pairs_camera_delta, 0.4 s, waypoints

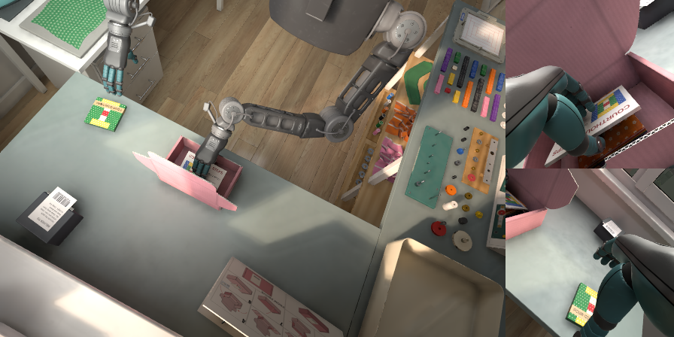R -406 -295 974, -15 40 90, -24 87 -43, 96, tips 15 -22 117, 21 116 118, 4 116 119, -12 117 116. L -169 -8 1017, -24 54 80, 42 -69 59, 40, tips 15 -18 124, 21 -73 125, 4 -73 125, -12 -74 122. Base. Camera 1814, 13 -34 -93

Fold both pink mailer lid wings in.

R: position x=+0 y=+0 z=+0 rotation rx=+0.1 ry=-0.1 rz=-0.1 index index_x=+0 index_y=+0 index_z=+0 middle middle_x=+0 middle_y=+0 middle_z=+0 ring ring_x=+0 ring_y=+0 ring_z=+0 | L: position x=+4 y=-10 z=+0 rotation rx=+10.4 ry=+5.9 rz=-0.3 grip=-2 thumb thumb_x=+0 thumb_y=-2 thumb_z=+0 index index_x=+0 index_y=+0 index_z=+0 ring ring_x=+0 ring_y=+0 ring_z=+0
